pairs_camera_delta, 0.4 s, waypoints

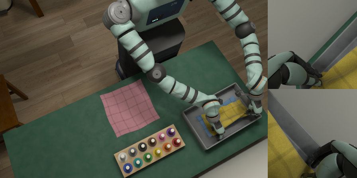R 417 222 1129, 6 47 88, 47 76 -44, 21, tips 12 23 105, 17 57 105, 3 56 105. L 586 119 1127, -1 37 93, -48 -82 32, 0, tips 13 -34 106, 21 -41 105, 4 -42 106. Base. Camera 1152, 1 -36 -93

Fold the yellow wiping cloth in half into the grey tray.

R: position x=-2 y=-1 z=+4 rotation rx=+0.9 ry=-1.1 rz=-0.1 grip=-12 thumb thumb_x=+1 thumb_y=+7 thumb_z=+0 index index_x=+0 index_y=-5 index_z=+0 middle middle_x=+0 middle_y=-5 middle_z=+0 | L: position x=+0 y=+0 z=+0 thumb thumb_x=+1 thumb_y=-22 thumb_z=-8 index index_x=-6 index_y=+13 index_z=-6 middle middle_x=+0 middle_y=+8 middle_z=-4 | base forward=+0 left=+0 turn_left=+0.0
